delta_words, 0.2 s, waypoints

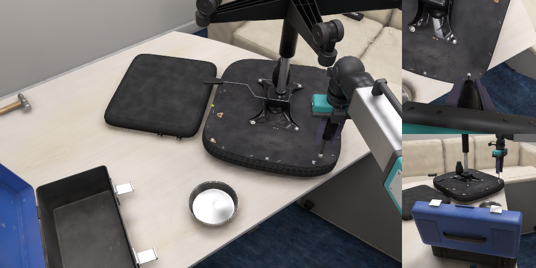R 341 918 749, 0 100 0, 100 0 -10, 32. Camera 1070, -3 76 65, 100 3 0

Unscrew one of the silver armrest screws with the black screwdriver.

R up 2 cw 11 close 32
